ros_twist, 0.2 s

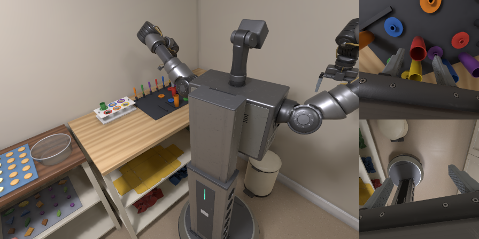R 426 -310 272, 0 0 -100, 0 -100 0, 110. L 342 625 118, 0 0 -100, 76 65 0, 57. Base. Camera -635 -288 754, 60 54 -59, 63 -77 -7

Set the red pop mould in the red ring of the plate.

right_twist: {linear: {x: 0.000, y: 0.000, z: 0.000}, angular: {x: 0.00, y: 0.00, z: 0.00}}
right_gripper: {position: 0.110}
left_twist: {linear: {x: 0.003, y: 0.000, z: 0.000}, angular: {x: 0.00, y: 0.00, z: 0.00}}
left_gripper: {position: 0.057}
cmd_vel: {linear: {x: 0.000, y: 0.000}, angular: {z: 0.00}}
